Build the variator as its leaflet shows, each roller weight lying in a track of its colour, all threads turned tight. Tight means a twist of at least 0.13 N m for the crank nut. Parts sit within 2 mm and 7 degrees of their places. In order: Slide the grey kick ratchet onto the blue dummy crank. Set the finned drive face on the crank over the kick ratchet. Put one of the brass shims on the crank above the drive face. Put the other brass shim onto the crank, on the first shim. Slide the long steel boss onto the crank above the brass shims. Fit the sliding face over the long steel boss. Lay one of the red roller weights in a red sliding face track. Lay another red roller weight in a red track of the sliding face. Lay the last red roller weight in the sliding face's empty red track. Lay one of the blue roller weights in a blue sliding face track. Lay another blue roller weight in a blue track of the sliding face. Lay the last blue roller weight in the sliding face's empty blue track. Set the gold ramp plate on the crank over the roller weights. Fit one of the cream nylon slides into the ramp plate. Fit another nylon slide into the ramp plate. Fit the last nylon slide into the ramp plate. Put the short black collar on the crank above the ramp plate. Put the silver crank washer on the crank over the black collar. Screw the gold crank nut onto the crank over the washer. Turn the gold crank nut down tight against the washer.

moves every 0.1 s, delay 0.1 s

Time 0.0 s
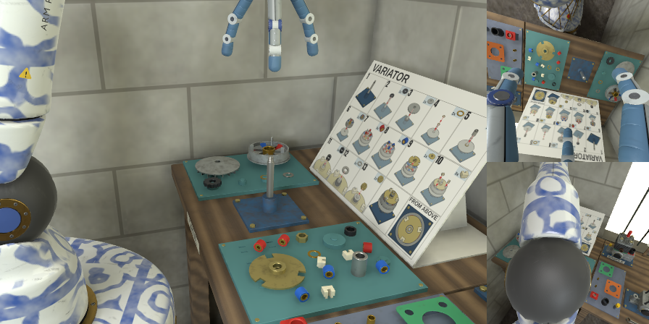C523 R511528432500600500499500600142t500418647i571541647m429541647e453475375

hold
B499502502
B498508507
B496515514
B494523520
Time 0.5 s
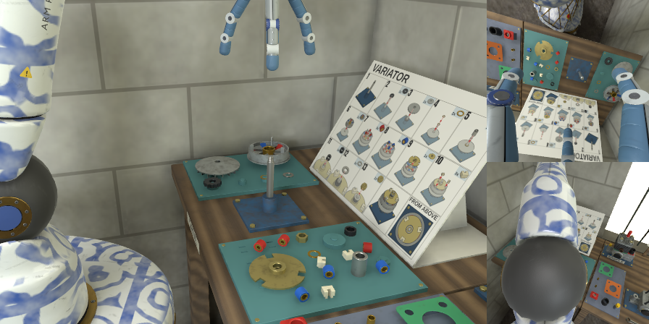C523 R509528435500600500498500600142t500418647i571541647m429541647e453475376

B492529526
B491535531
B490538535
B489541537
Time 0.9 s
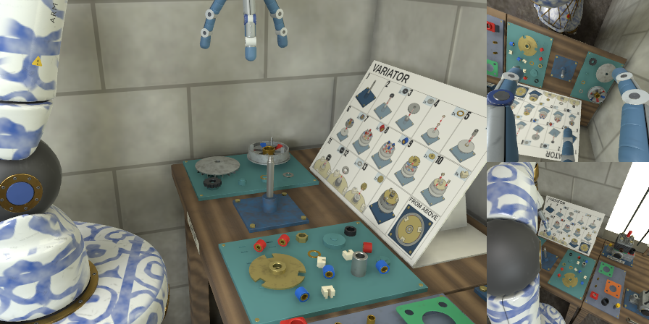C523 R499528455500600500490500599142t500418647i571541647m429541647e448475390

B488542537
B488541537
B489538535
B490535531
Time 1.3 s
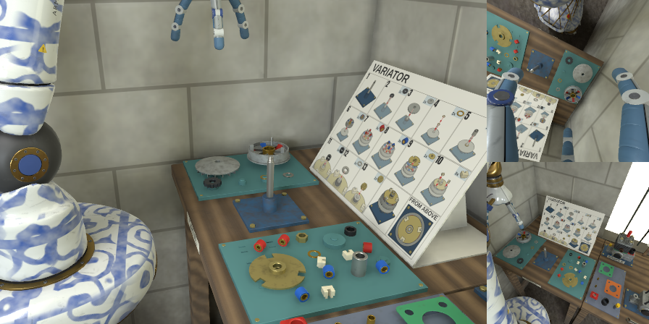C523 R482528482500600500479500598142t500418647i571541647m429541647e439475411

B492530527
B494524522
B496517515
B497509508
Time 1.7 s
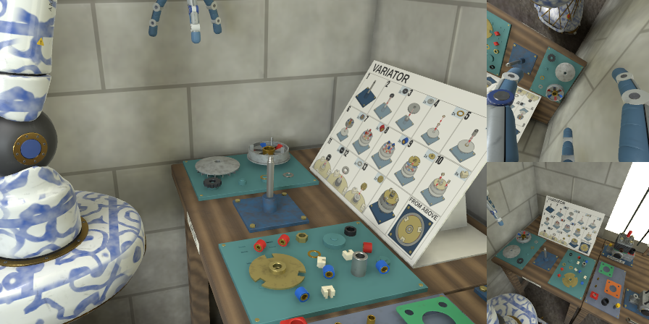C523 R469528498500600500471500596142t500418647i571541647m429541647e431475426

hold
hold
hold
hold
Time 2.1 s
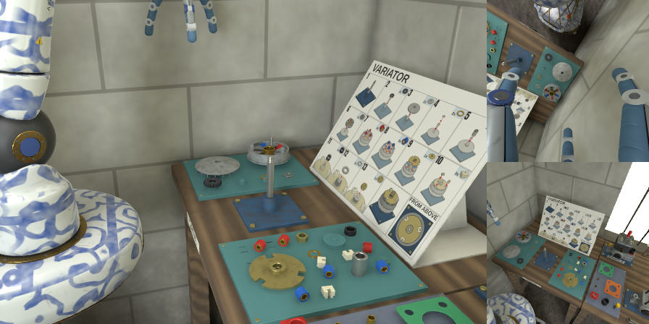C523 R468528499500600500470500596142t500418647i571541647m429541647e429475428

hold
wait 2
R500498500
R500491500e500492500
R500483500e500483500
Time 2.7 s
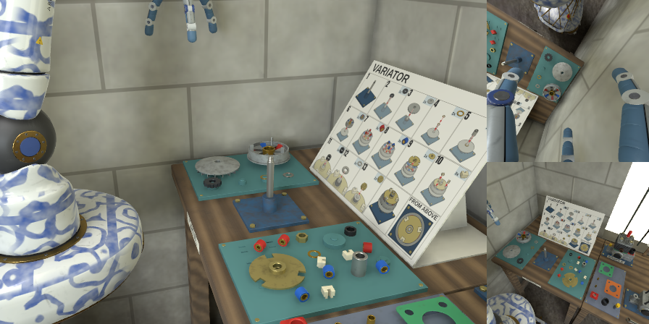C523 R468528499500600500470500596142t500418647i571541647m429541647e429475428

R500476500e500478500
R500473500e500478500
R500475500e500478500
R500478499e500478500
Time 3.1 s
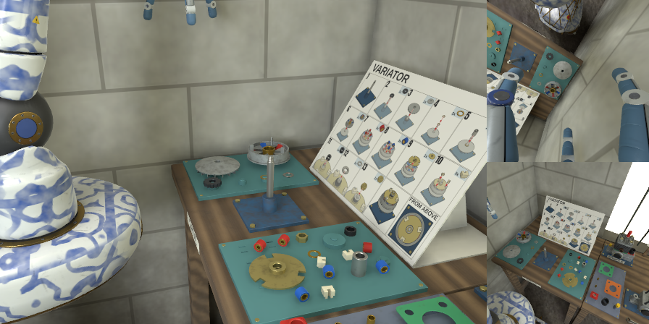C523 R468519499500600500470500596142t500418647i571541647m429541647e429466428

R500481500e500478500
R500487500e500479499
hold
hold
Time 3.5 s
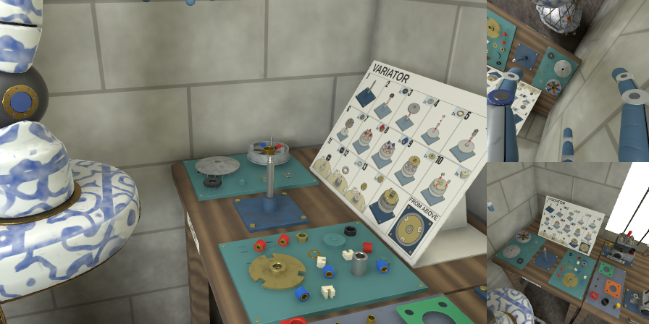C523 R468511499500600500470500596142t500418647i571541647m429541647e429457428

hold
hold
hold
R501505498t500504500i497498500m503498500
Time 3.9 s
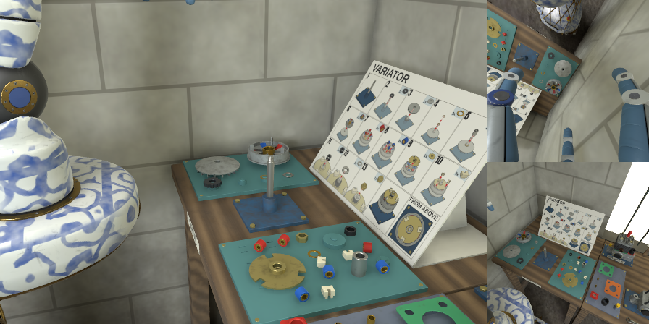C523 R468511499500600500470500596142t500418647i571541647m429541647e429457428

R502513496t500509500i492495500m508495500
R504525494t500512500i490494500m510494500
R506536492t500510500i491495500m509495500
R507544489t500507500i491495500m509495500
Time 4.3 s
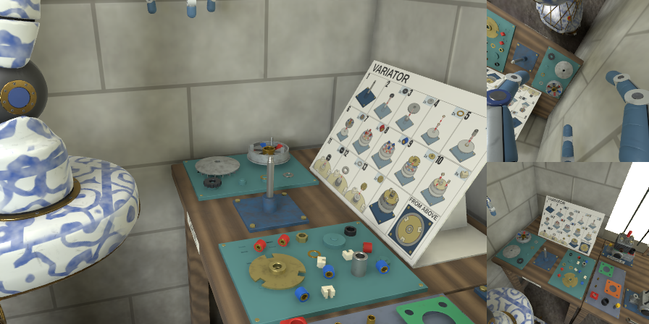C523 R469519498500600500470500596126t500429647i561535647m439535647e429456427

R508548488t500505500i491495500m509495500
R508549488t500505500i491495500m509495500
R508549488t500506500i491495500m509495500
R508549488t500507500i491495500m509495500
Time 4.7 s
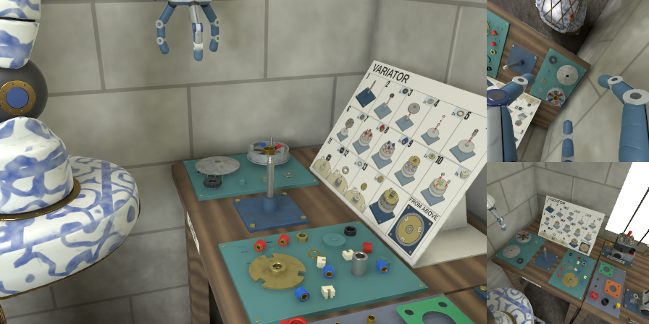C523 R472539493500600500470500595105t500437647i551529647m449529647e430456426

R508549488t500508500i491495500m509495500
R508549488t500508500i490494500m510494500
R508549488t500508500i490494500m510494500
R508549488t500508500i490494500m510494500
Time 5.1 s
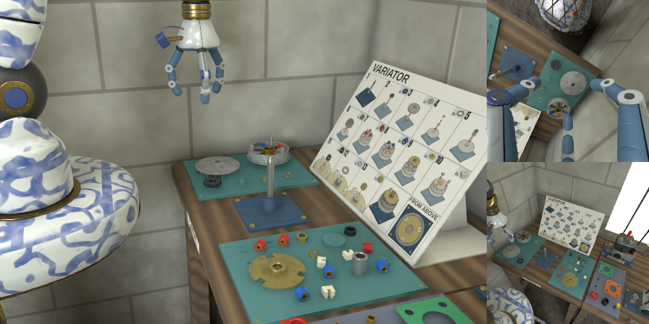C523 R476561487500600500470500595081t500447647i540523647m460523647e434458429

R508549488t500508500i495497500m505497500
R508549488t500511500i495497500m505497500
R507549488t500512499
R507546489t500505499i490495498m510495498
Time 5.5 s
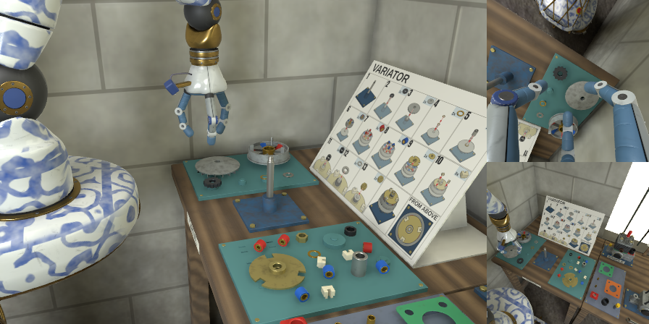C523 R479583482500600500470500595061t500458647i532518647m468518647e443462434

R506540490t500502500i499500500m501500500
R505529492t500502500i501501500m499501500
R503518495
R501508498
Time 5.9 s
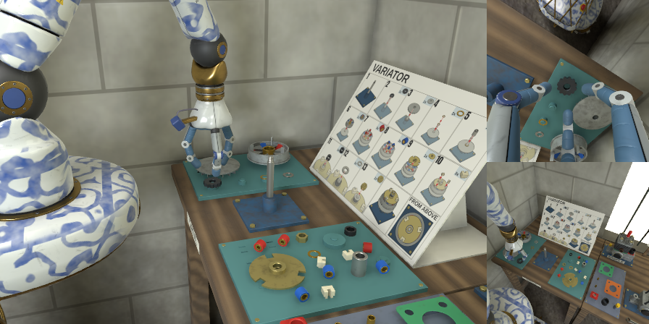C523 R482597479500600500470500595053t500463647i529517647m471517647e452469440

Rt500501500i501500500
R500500500
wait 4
R500504500
R499509500
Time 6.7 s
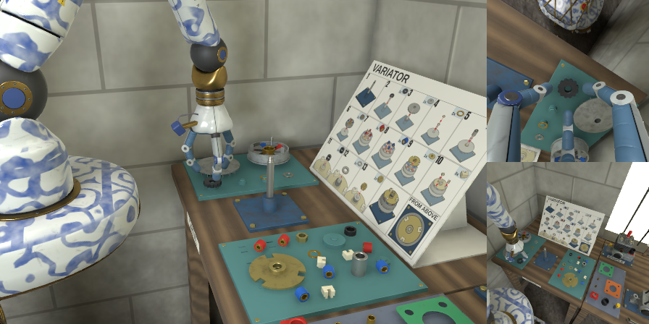C523 R482599478500600500470500595054t500465646i530517647m470518647e453470441

R499514500
R500515499
R500512499
R500507500
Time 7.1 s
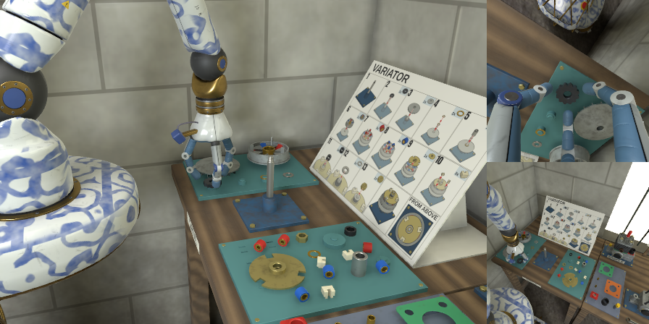C523 R482604478500600500470500595054t500465646i530517647m470518647e455473444

R500503500
hold
hold
hold
